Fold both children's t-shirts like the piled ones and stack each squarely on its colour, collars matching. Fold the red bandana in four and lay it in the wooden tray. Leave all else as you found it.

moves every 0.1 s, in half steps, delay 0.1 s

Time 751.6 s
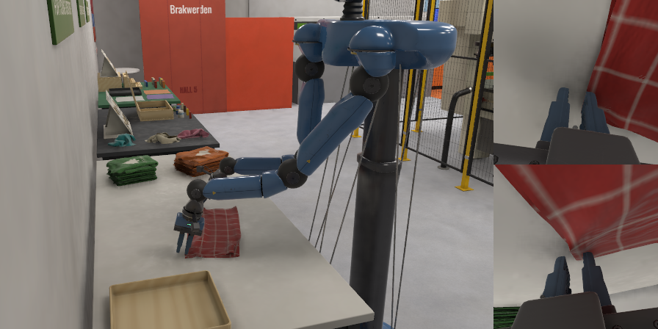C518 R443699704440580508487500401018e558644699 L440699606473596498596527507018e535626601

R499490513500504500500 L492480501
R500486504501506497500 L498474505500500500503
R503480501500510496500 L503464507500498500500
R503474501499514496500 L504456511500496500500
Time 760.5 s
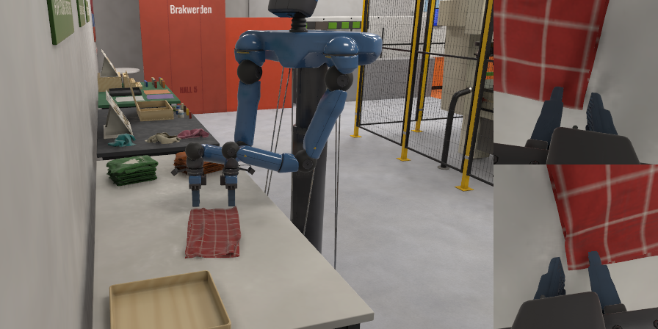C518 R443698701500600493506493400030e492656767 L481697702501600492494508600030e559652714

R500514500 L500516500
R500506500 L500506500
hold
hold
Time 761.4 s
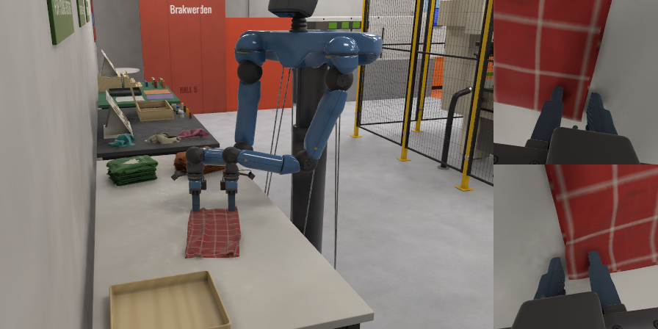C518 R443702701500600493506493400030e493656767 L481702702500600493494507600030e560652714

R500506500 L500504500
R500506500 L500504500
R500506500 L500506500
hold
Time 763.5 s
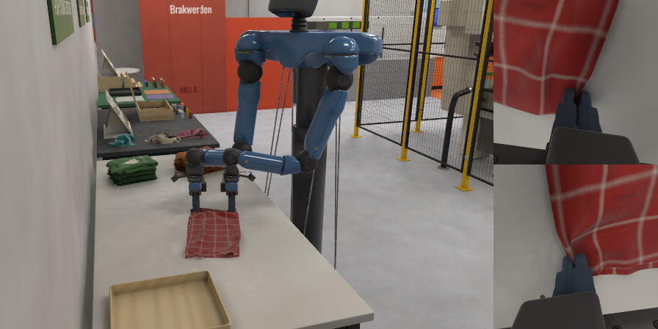C518 R444702697500600493506493400002e491656765 L481702698500600492494508600006e560652713

R499492509500500500518
R499496515
R498500518500500500520
R499500520
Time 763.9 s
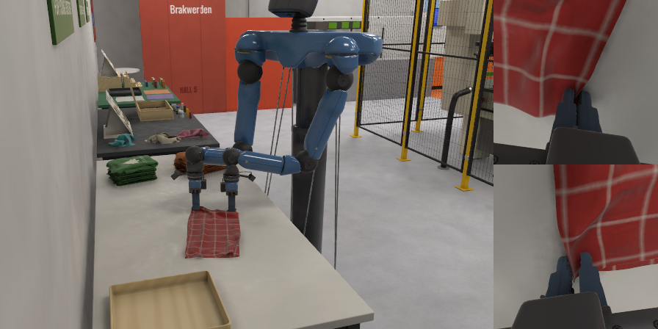C518 R444700700501600492506492400020e492656766 L481702698500600492494508600006e560652713

R498500522
R498496522
R500492517502500499504
R501480502504500500500
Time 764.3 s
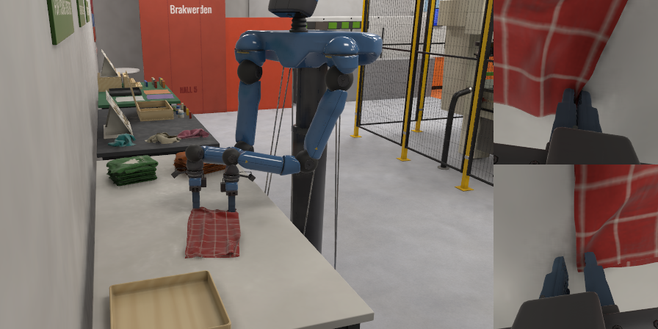C518 R443700705501600492506492400026e493656769 L481702698500600492494508600006e560652713

R499470485509500501500
R500474472511500500500
R500484468509500501500
R501492480
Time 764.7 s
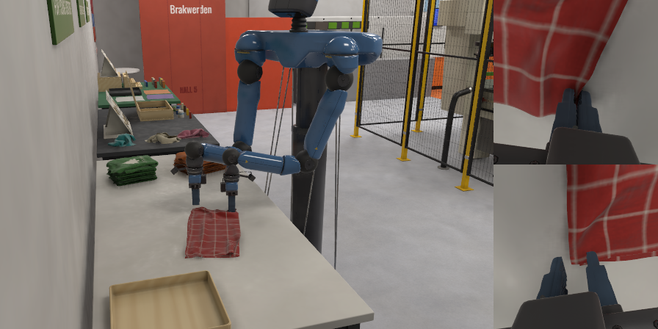C518 R444695701500600498506498400026e491656764 L481702698500600492494508600006e560652713

R500498494502500499500
hold
hold
hold
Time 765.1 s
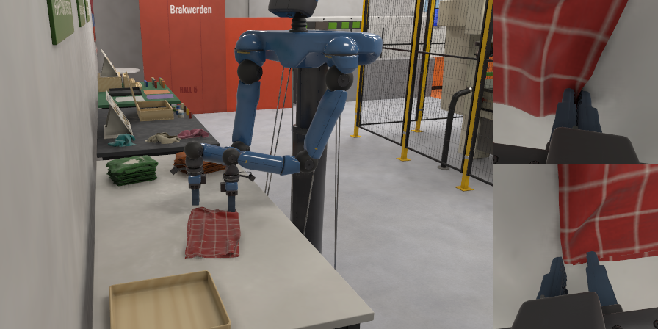C518 R444694699500600500506500400026e489655762 L481702698500600492494508600006e560652713

hold
R501508491
R501518487
R499522487
R498522490
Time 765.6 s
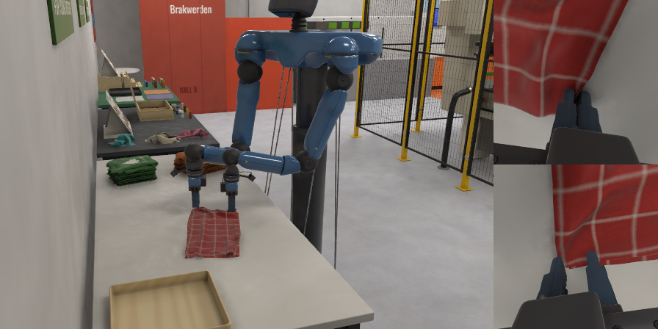C518 R444696698500600500506500400026e489655761 L481702698500600492494508600006e560652713

R500522496
R499522498
R500514500
R500504500
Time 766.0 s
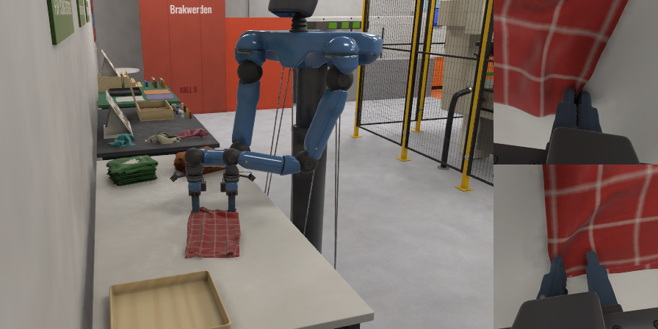C518 R444701697500600500506500400026e489655761 L481702698500600492494508600006e560652713

hold
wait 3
R500504500
R500506500
R500506500
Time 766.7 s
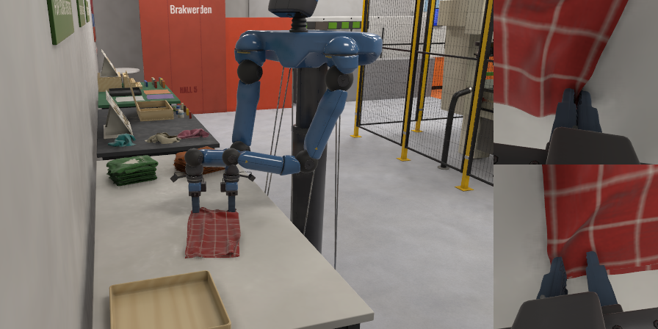C518 R444701697500600500506500400026e489655761 L481702698500600492494508600006e560652713

R499506498
R499508498
R499506498
R500508500
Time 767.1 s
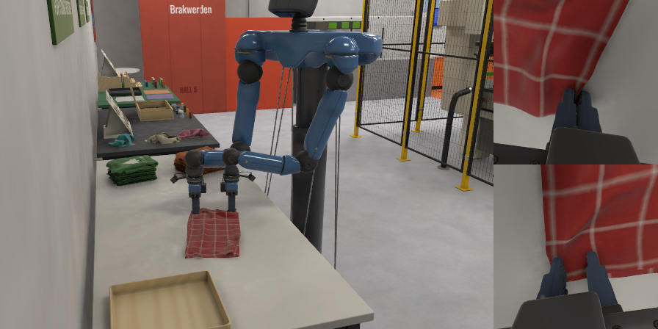C518 R444703697500600500506500400026e489655761 L481702698500600492494508600006e560652713

R500508500500502500496
R499506498 L500506500501500497495
R499506496500500500492
hold
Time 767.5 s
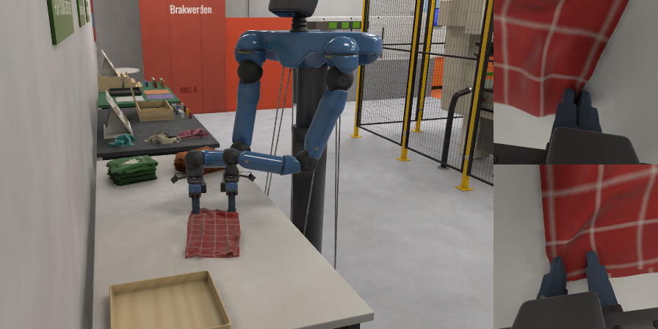C518 R444703697500600500505500400022e489655761 L481702698500600492494508600006e560652713

R500506496500500500497
hold
R500506494500500500492
R500506489500500500492
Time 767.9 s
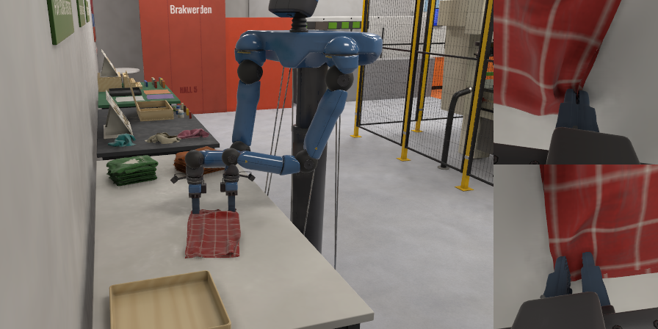C518 R444703696500600500505500400017e489655761 L481702698500600492494508600002e560652713

R499506487500500500494
R499506492500500500494
R501506497500500500495
R500506500499500498495
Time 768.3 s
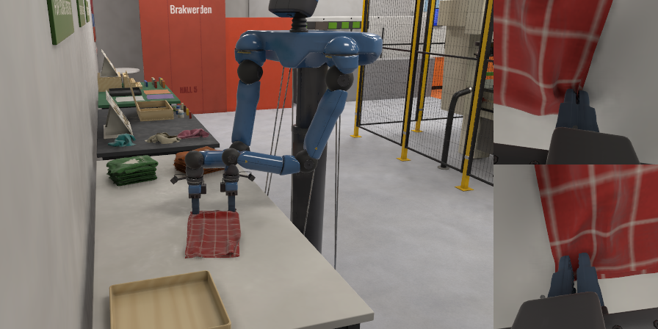C518 R444703694499600500505500400009e488655759 L481702698500600492494508600002e560652713

R500506500
hold
hold
R499502498500498500500 L501502504
R501498497498498501500 L502498506
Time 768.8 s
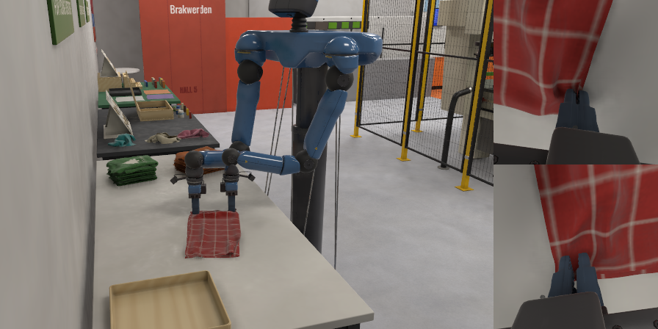C518 R444703694500600500505500400009e488655759 L481702698500600492494508600002e560652713

R500490496496500500500 L500488506497500499500
R502482493493500498500 L498478507
R500474489489498500500 L498472507497500499500
R502472489489498500500 L499470503496500500500
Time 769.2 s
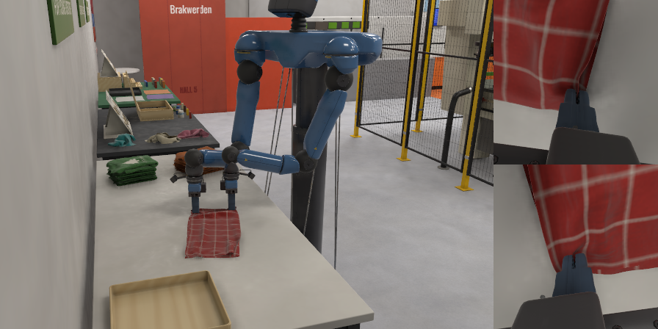C518 R444700693500600496506496400002e489655760 L481700699501600491494509599002e559652713

R501470487489500500500 L500468496492500501500
R501468485489500500500 L501466487487500501500
R502468482489500498500 L501464480485500501500
R501466480489500498500 L501464476485500501500
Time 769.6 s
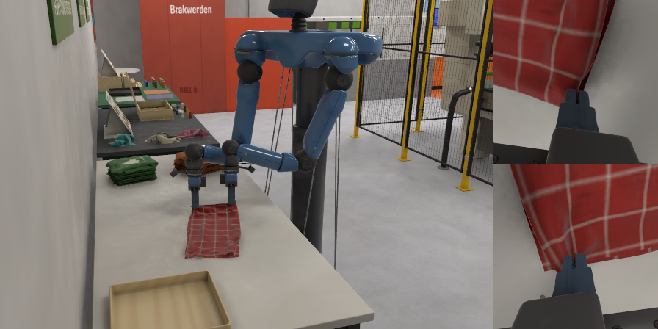C518 R444694690500599488506488401002e489655760 L481693698501599485494515599002e559652714

R502468478491500499500 L503466473485500501500
R501468476491500499500 L501466470486500503500
R501470474489500500500 L500466468486502503500
R502470471489500500500 L502468467486502503500
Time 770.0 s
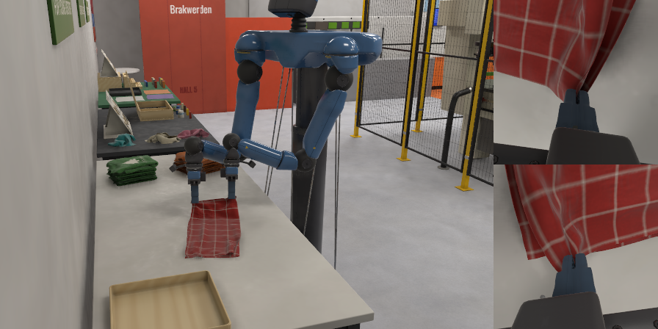C518 R444687685501598481506480402002e487654759 L481685693499597475494525597002e558651714

R504472471491500499500 L502468467487500505500
R503472469491500499500 L503470464485500506500
R502474467491500499500 L502472461485500506500
R503476464491500499500 L501474459487500505500
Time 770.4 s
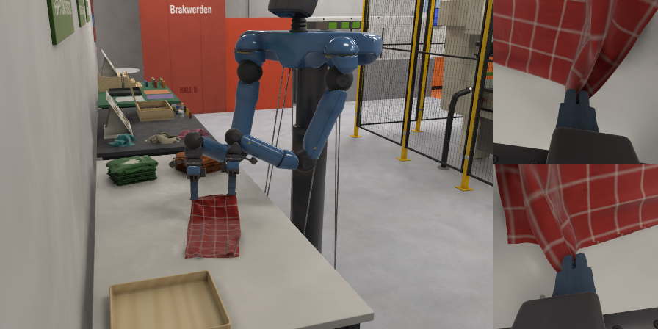C518 R445680679501596473506473404002e486653756 L482678685495594465494534594002e559652714

R503478463489500500500 L501476459487502505500
R502482465489500500500 L501478459487502505500
R502484465489500500500 L503482458491500504500
R503486463489500500500 L503484458494500502500
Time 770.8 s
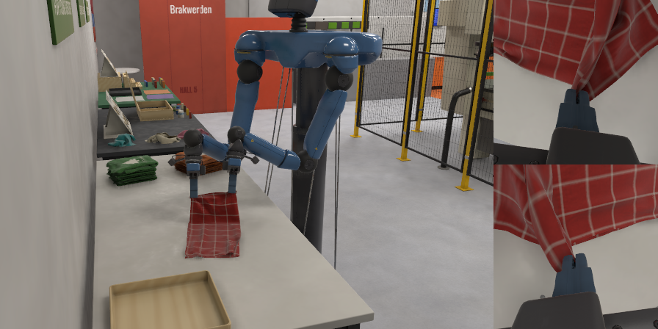C518 R445676671502594466506466406002e484652752 L482673676491590457493543590002e560652712

R502488461489500500500 L502484456494500502500
R504488460490500497500 L502486454494500502500
R502488461489500498500 L502488454494500502500
R502490461489500500500 L504490454494500500500
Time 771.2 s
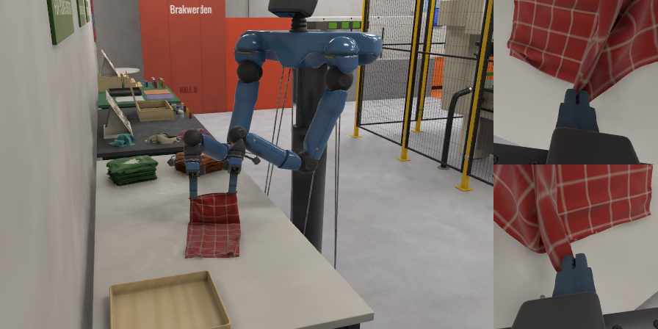C518 R446673662503591459506459409002e483651749 L483670666490588453492546588002e559652710

R505492462489500500500 L504492454494500500500
R504492460489500500500 L504494454494500500500
R502496461491500499500 L504496454496498500500
R502500461492500501500 L502500456499498496500
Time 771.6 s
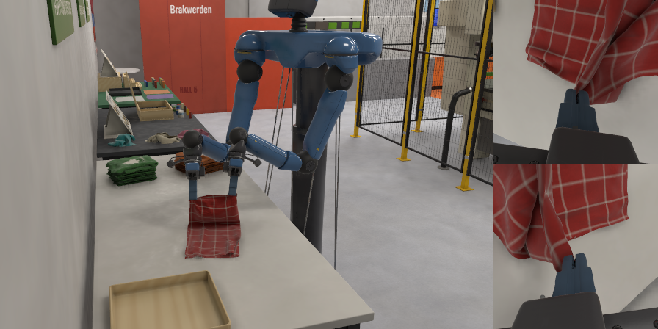C518 R446671653503588452506452412002e482649745 L483668656489586449492550586002e559651707

R502504461494500500500 L502504456500498494500
R503504463494500500500 L502506454500498494500
R503506463494500500500 L502506454500498494500
R502508461494500500500 L502508456500498494500
